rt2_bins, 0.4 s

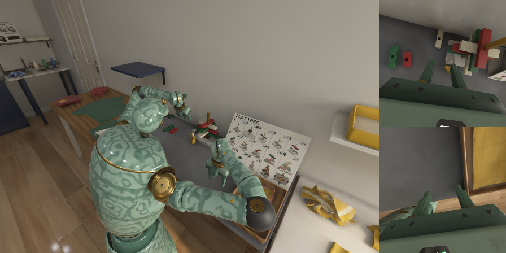R 393 -247 102, 0 1 -100, 21 -98 -1, 59. L 557 217 185, 49 10 -87, 21 -98 1, 38. Base. Camera -44 -625 789, 50 67 -55, 80 -60 -1

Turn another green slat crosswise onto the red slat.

0 128 128 128 128 128 128 118 107 185 110 129 128 131 166 128 128 128
